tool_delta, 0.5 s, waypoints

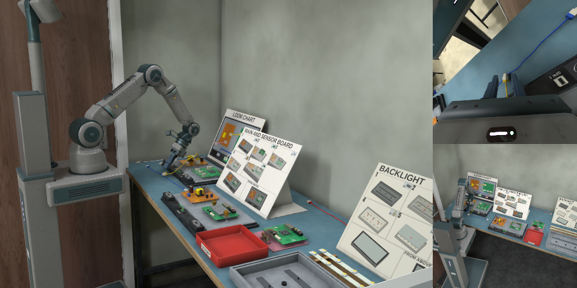R -245 561 1907, -54 79 -29, 5 37 93, 28. Base. Camera 1431, 0 23 97, 100 0 0

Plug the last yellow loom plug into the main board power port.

R485501521500500500500 B500500500
